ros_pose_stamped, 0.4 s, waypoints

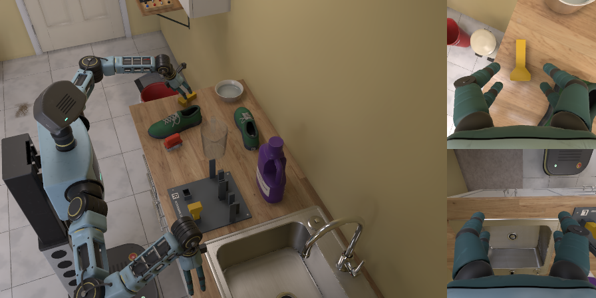R 325 -478 1118, 0 0 -100, 0 100 0, 112, tips 19 -66 131, 19 66 131, -19 66 131, -19 -66 131. L 574 486 999, 38 15 -91, 40 -92 1, 66, tips 18 41 131, 19 -41 131, -19 -41 131, -19 41 131. Base. Camera 209 -1060 2325, 24 63 -74, 94 -35 1
right_pose: {position: {x: 0.3245, y: -0.4784, z: 1.1183}, orientation: {x: 0.000, y: -1.000, z: -0.001, w: 0.001}}
right_gripper: {position: 0.1117}
right_thumb: {thumb_x: 0.0186, thumb_y: -0.0658, thumb_z: 0.1312}
right_index: {index_x: 0.0186, index_y: 0.0657, index_z: 0.1312}
right_middle: {middle_x: -0.0186, middle_y: 0.0657, middle_z: 0.1312}
right_ring: {ring_x: -0.0186, ring_y: -0.0657, ring_z: 0.1312}
left_pose: {position: {x: 0.5742, y: 0.4864, z: 0.9992}, orientation: {x: -0.957, y: -0.201, z: -0.208, w: 0.037}}
left_gripper: {position: 0.0662}
left_thumb: {thumb_x: 0.0183, thumb_y: 0.0414, thumb_z: 0.1309}
left_index: {index_x: 0.0186, index_y: -0.0410, index_z: 0.1314}
left_middle: {middle_x: -0.0186, middle_y: -0.0411, middle_z: 0.1310}
left_ring: {ring_x: -0.0186, ring_y: 0.0413, ring_z: 0.1311}
base: {forward: 0.0000, left: 0.0000, turn_left: 0.000}

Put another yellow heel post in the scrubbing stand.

right_pose: {position: {x: 0.3247, y: -0.4785, z: 1.1182}, orientation: {x: 0.000, y: -1.000, z: -0.001, w: 0.001}}
left_pose: {position: {x: 0.5819, y: 0.4912, z: 0.9329}, orientation: {x: -0.957, y: -0.196, z: -0.211, w: 0.042}}
left_gripper: {position: 0.0665}
left_thumb: {thumb_x: 0.0183, thumb_y: 0.0423, thumb_z: 0.1312}
left_index: {index_x: 0.0186, index_y: -0.0407, index_z: 0.1313}
left_middle: {middle_x: -0.0186, middle_y: -0.0414, middle_z: 0.1310}
left_ring: {ring_x: -0.0186, ring_y: 0.0419, ring_z: 0.1311}
base: {forward: -0.0001, left: 0.0000, turn_left: 0.000}
